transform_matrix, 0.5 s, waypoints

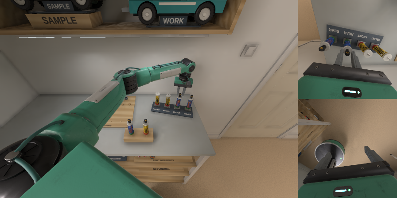R 413 -429 145, 0 0 -100, 0 -100 0, 110. L 770 165 163, 0 0 -100, -34 94 1, 25. Base. Head 31 41. Camera 128 41 658, 64 38 -66, 51 -86 0
right matrix: 1.000 0.001 -0.002 0.413 0.001 -1.000 0.002 -0.429 -0.002 -0.002 -1.000 0.145; gripper: 0.110
left matrix: -0.942 -0.335 -0.004 0.770 -0.335 0.942 0.004 0.165 0.002 0.005 -1.000 0.163; gripper: 0.025
base: 0.000 0.000 0.000
head: 0.535 0.722

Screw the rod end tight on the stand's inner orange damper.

right matrix: 1.000 0.001 -0.001 0.413 0.001 -1.000 0.001 -0.429 -0.001 -0.001 -1.000 0.145
left matrix: -0.034 -0.999 -0.009 0.770 -0.999 0.034 -0.001 0.165 0.001 0.009 -1.000 0.163
head: 0.532 0.723
